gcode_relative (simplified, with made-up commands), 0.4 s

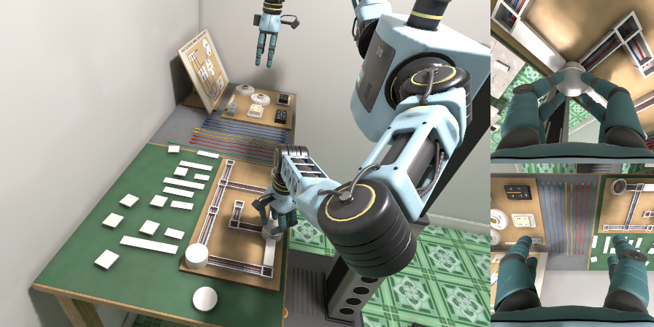R 391 -264 361, 0 0 -100, 0 100 0, 112, tips 19 -66 131, 19 66 131, -19 66 131, -19 -66 131. L 276 193 63, 0 0 -100, 69 -72 0, 22, tips 18 20 131, 19 -19 131, -19 -19 131, -19 19 131. Base. Camera 340 716 658, 6 -79 -62, -98 -15 10

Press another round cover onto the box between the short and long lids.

T2 G91 G1 X0.2 Y0.5 Z-2.9 A0.0 B0.0 C0.0 S20.8
T2 M100 (thumb) 0.0 0.8 1.7
T2 M100 (index) 0.0 -4.1 0.9
T2 M100 (middle) 0.0 -4.4 0.9
T2 M100 (ring) 0.0 3.7 1.7
